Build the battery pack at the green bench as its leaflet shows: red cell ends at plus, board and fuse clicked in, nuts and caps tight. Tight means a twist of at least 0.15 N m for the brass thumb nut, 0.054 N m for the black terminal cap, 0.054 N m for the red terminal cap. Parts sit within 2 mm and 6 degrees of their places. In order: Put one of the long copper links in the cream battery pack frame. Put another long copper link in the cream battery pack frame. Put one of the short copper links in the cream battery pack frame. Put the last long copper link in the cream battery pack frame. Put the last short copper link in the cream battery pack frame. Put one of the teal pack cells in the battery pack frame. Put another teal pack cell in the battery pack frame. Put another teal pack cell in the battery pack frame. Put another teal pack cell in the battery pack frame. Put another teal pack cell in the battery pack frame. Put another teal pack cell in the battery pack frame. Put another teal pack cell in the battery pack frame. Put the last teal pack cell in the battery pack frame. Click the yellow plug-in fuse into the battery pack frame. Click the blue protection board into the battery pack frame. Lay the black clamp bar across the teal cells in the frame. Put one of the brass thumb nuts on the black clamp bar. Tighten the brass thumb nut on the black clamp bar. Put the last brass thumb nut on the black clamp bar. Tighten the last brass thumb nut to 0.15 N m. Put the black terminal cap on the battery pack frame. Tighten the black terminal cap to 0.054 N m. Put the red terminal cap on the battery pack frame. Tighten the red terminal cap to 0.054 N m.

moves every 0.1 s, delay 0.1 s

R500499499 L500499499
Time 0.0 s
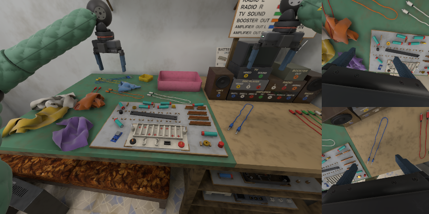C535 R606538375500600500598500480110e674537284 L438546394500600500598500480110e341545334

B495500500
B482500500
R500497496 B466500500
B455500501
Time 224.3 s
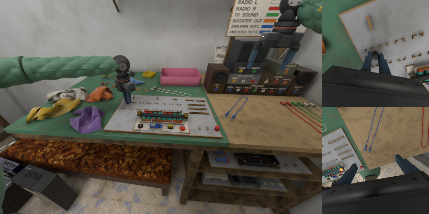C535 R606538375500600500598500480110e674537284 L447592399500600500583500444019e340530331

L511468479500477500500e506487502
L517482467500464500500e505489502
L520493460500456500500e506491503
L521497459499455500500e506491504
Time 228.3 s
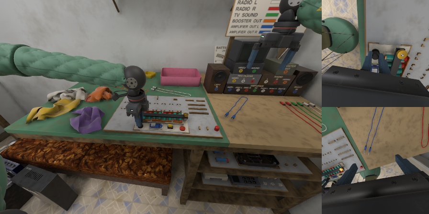C534 R606538375500600500598500480110e674537284 L473593351500600500523500597019e349517336

L500499499500545500500
L500499499500554500500
L499499499500554500500e501509504
L499499499500554500500
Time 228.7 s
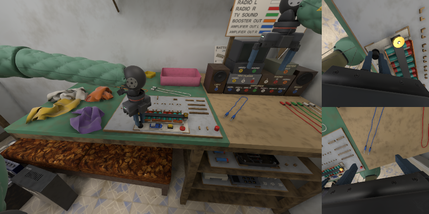C535 R606538375500600500598500480110e674537284 L473593351500600500575500566019e349519337

L499499499500555500500e502507504
L499499499500555500500
L499499499500556500500e502507504
L499499499500555500500
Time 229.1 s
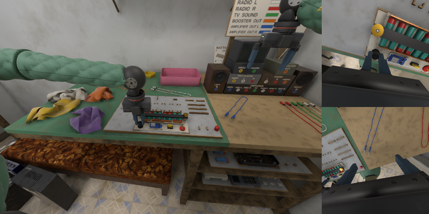C535 R606538375500600500598500480110e674537284 L473594351500600500600500492019e348522337

L499499499500556500500
L499499499500555500500e502507504
L499499499500554500500
L499499499500555500500e503507504
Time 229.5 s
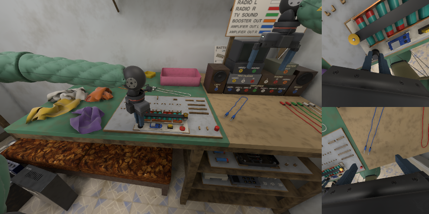C535 R606538375500600500598500480110e674537284 L473594351500600500554500416019e348525338

L499499499500554500500
L499499499500554500500e501506503
L499499499501556500500
L499499499501556500500
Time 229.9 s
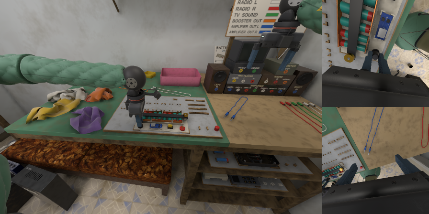C535 R606538375500600500598500480110e674537284 L473594350500600500478500402019e348528338

L499499500500555500500e503508504
L499499500500554500500
L499499500501554500500e503505503
L499499499501554500500
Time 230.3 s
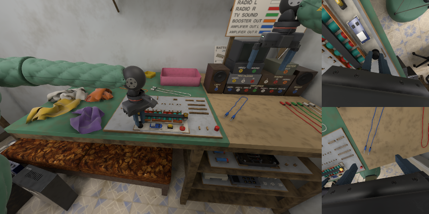C534 R606538375500600500598500480110e674537284 L473594351500600500414500448019e347530339

L499499499501555500500e503506503
L499499499500556500500
L499499499500554500500e503505503
L499499499500555500500
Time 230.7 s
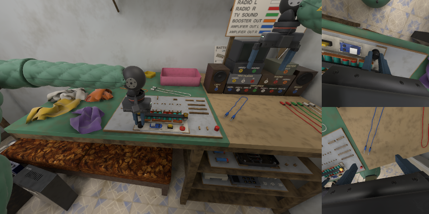C535 R606538375500600500598500480110e674537284 L473594350500600500401500517019e347532339

L499499499501555500500
L500499499501555500500e504507504
L500499499500556500500
L500499499500544501514e503503504
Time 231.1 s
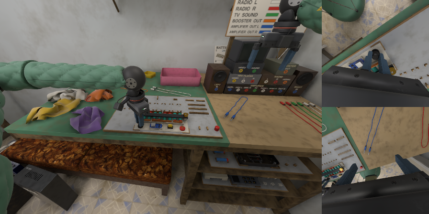C535 R606538375500600500598500480110e674537284 L473594350500600500452500588019e347535340

L500499499500525500508
L500499499500507500500
hold
L499498499500489500500
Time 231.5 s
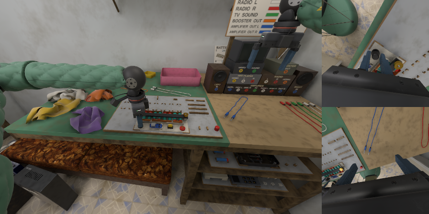C535 R606538375500600500598500480110e674537284 L473594350500600500472500596027e347535340

L499498499500468500500
L500499500500452500500e503496502
L500499500500446500500
L500499499500445500500e502495501
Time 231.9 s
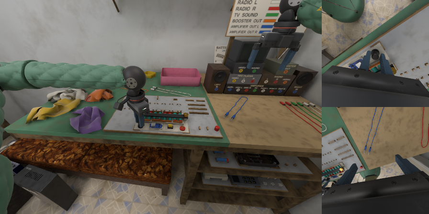C535 R606538375500600500598500480110e674537284 L473594351500600500423500564027e347534339

L499499499500445500500
L500498499501444500500e502494501
L500498499501445500500
L500499499500446500500
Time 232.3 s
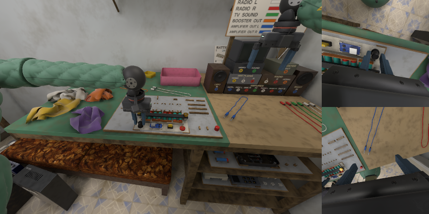C535 R606538375500600500598500480110e674537284 L473593351500600501401500489027e348531339

L499499499500445500500e503497502
L499499499500446500500
L500498499500444500500e502493501
L500499499500444500500
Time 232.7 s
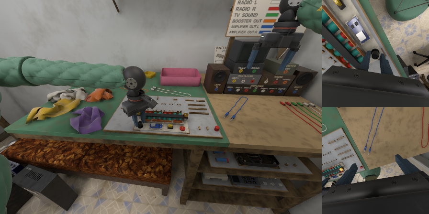C535 R606538375500600500598500480110e674537284 L473594350500600500432500427027e348530339

L500499499500446500500e504495502
L499499499500446500500
L499498499500445499500e503495500
L499499499500445499500
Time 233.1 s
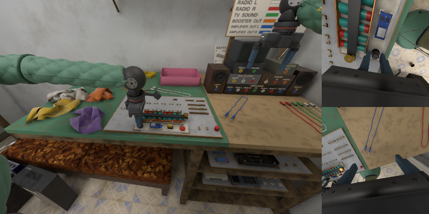C535 R606538375500600500598500480110e674537284 L473594351500600500515500401027e348526338

L500499499500444500500
L500499499500445500500e504495502
L500498499500445500500
L500498499500445500500e503493501
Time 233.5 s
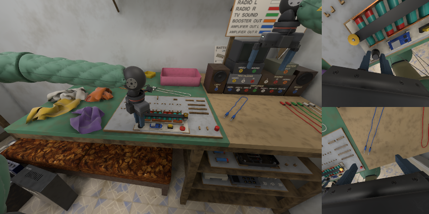C535 R606538375500600500598500480110e674537284 L473594351500600500582500443027e348524337

L500499499500445500500
L500499499500445500500e502493501
L500499499500444500500
L500498499500445500500
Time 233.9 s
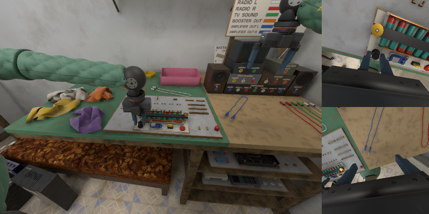C535 R606538375500600500598500480110e674537284 L473594350500600500598500520027e349521337

L500499499500446500500e502494501
L499499499501446500500
L500498499501450500473
L500498499500470499500
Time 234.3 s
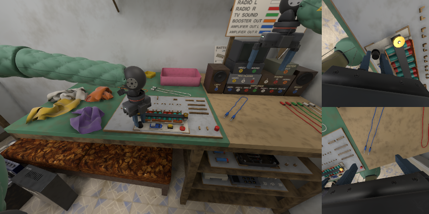C535 R606538375500600500598500480110e674537284 L473594350500600500562500578027e349519337

hold
L499499499500499500500
hold
hold
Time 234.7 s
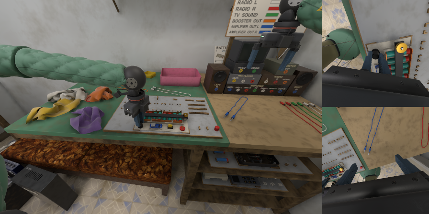C535 R606538375500600500598500480110e674537284 L473594350500600500548500588019e349519336

L499499499500522500500e503502503
L499499499500545500500
L499499499500554500500e502507504
L499499499500555500500
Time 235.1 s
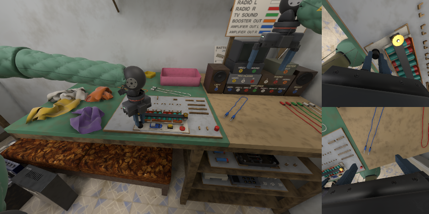C535 R606538375500600500598500480110e674537284 L473594350500600500579500561019e349519337

L499499499500555500500e502507504
L499499499500556500500
L499499499501555500500e502508504
L499499499500554500500
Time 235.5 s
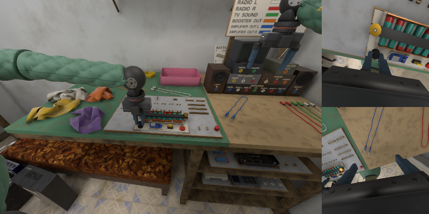C535 R606538375500600500598500480110e674537284 L473594350500600500597500476019e348523337

L499499500500555500500e502507504
L499499500500555500500
L499499500500554500500e503508504
L499499499500556500500
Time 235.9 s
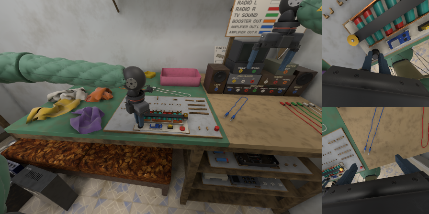C534 R606538375500600500598500480110e674537284 L473594351500600500558500419019e348525338

L499499499501556500500e502506503
L499499499500555500500
L499499499500554500500e501506503
L499499499500555500500
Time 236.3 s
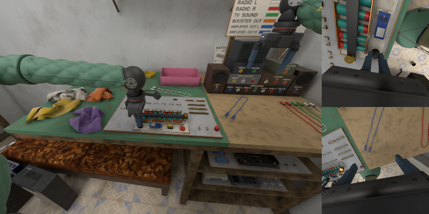C535 R606538375500600500598500480110e674537284 L473594350500600500472500404019e347528338

L500499499500556500500e503506504
L500499499501555500500
L500499499501555500500e503506504
L499499499500555500500
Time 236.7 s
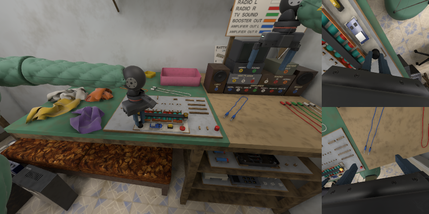C535 R606538375500600500598500480110e674537284 L473594351500600500411500454019e348530339

L499499499500556500500e502507503
L499499499500555500500
L499499499500554500500e502506503
L499499499500556500500
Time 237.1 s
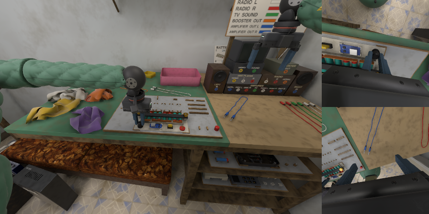C535 R606538375500600500598500480110e674537284 L473594351500600500403500523019e347532339

L499499499500554500500e504507504
L499499499500554500500
L499499499500555500514e502505503
L499499499500539500508
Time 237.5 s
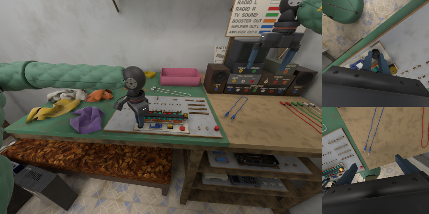C535 R606538375500600500598500480110e674537284 L473594350500600500457500590019e347535340

L499499499500518500500
hold
hold
L500499499500484500500
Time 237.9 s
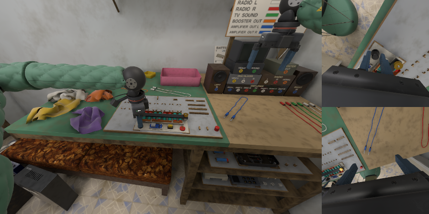C535 R606538375500600500598500480110e674537284 L473594350500600500472500596027e347535340

L500499499500462500500e504498502
L500499499500449500500
L500498499501444500500e502494501
L499498500501445500500
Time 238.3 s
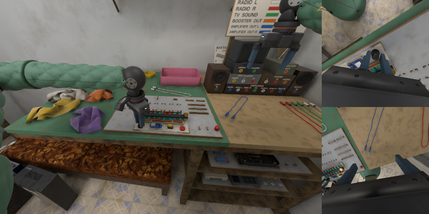C535 R606538375500600500598500480110e674537284 L473594350500600500419500559027e347533339

L499499499500446500500
L500499499500445500500e502496502
L500499499500444500500
L500498499500445500500e502494501
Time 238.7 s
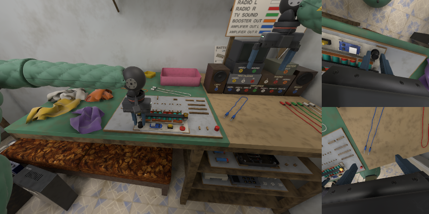C535 R606538375500600500598500480110e674537284 L473594351500600500401500483027e348531339

L499499499500445500500
L500498499500446500500e503496502
L500499499500445500500
L500499499500444500500e503496502
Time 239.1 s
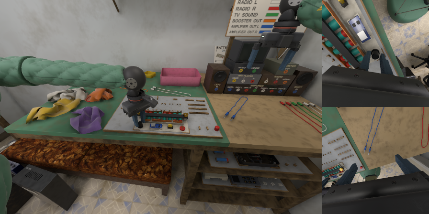C535 R606538375500600500598500480110e674537284 L473594350500600500445500417027e348529339

L499499499500446500500
L499498499500444500500e503495501
L500499499500445500500
L500499499500445500500e502494501
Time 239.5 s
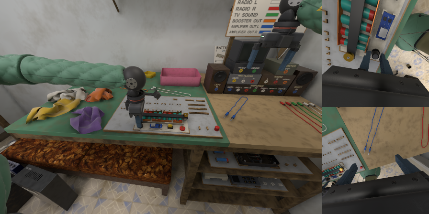C535 R606538375500600500598500480110e674537284 L473594350500600500521500402027e348527338

L500499499500445500500
L500498499500445500500e503494501
L500499499500445500500
L499499499501445500500e502495501
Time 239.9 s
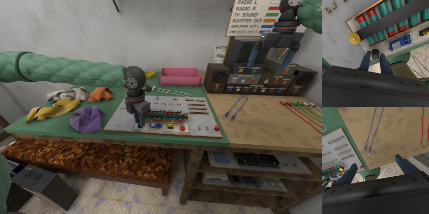C535 R606538375500600500598500480110e674537284 L473594350500600500580500440027e348524338

L500498499501446500500
L500498499500445499500e503493500
L500499499500446499500
L500499499500446500500
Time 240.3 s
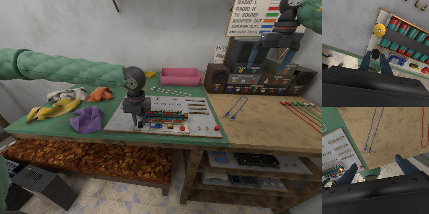C535 R606538375500600500598500480110e674537284 L473594350500600500599500515027e349522337

L500499499500445500500e504495502
L499499500500444500500
L500498499500455500473
L500499499500476500500
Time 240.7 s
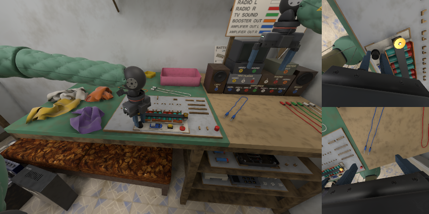C535 R606538375500600500598500480110e674537284 L473594350500600500553500585027e349519337

Le503497502
hold
hold
hold
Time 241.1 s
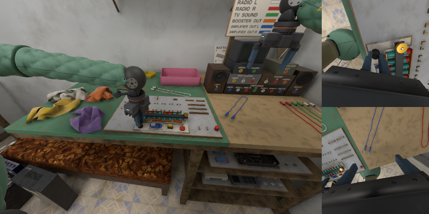C534 R606538375500600500598500480110e674537284 L473594351500600500548500588019e349518337

L499499499501522500500
L499499499501545500500
L499499499500555500500e501509504
L499499499500555500500
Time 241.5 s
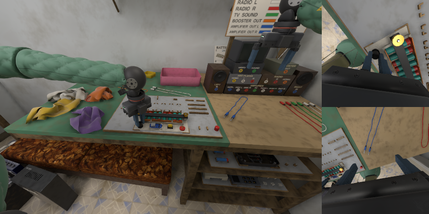C535 R606538375500600500598500480110e674537284 L473594350500600500585500553019e349520337

L499499499500555500500e501507504
L499499500500555500500
L499499500500554500500e502507504
L499499500500555500500
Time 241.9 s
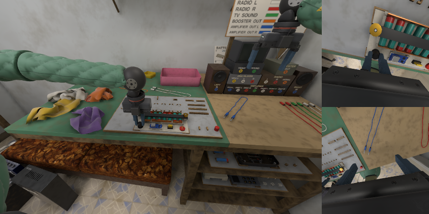C534 R606538375500600500598500480110e674537284 L473594350500600500599500485019e348523337

L499499499500554500500e502506503
L499499499500555500500
L499499499500555500500
L499499499500555500500e503507504
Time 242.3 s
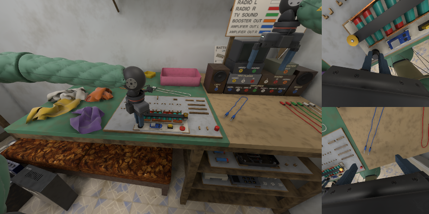C535 R606538375500600500598500480110e674537284 L473594350500600500558500418019e348525338

L499499499500555500500
L499499499500555500500
L499499499500554500500e502506503
L500499499500554500500
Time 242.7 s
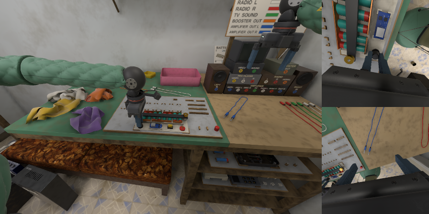C535 R606538375500600500598500480110e674537284 L473594350500600500482500402019e347528338

L500499499501556500500
L500499499501555500500e503506504
L499499499500555500500
L499499499500555500500e502506503
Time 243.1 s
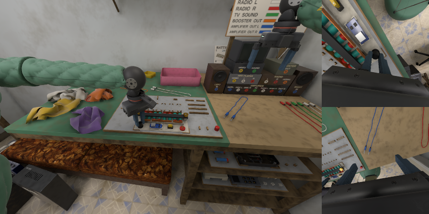C535 R606538375500600500598500480110e674537284 L473594350500600500416500445019e348530339

L499499499500556500500
L499499499500556500500e502506503
L499499499501555500500
L499499499501555500500e503505503
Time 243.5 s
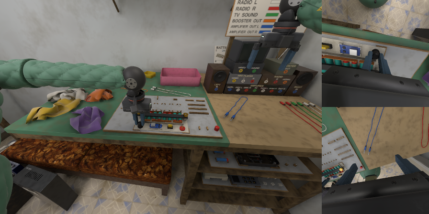C535 R606538375500600500598500480110e674537284 L473594350500600500406500533019e347533339

L499499499500554500500
L499499499500555501500
L499499499500554501515e503505504
L499499499500538500508
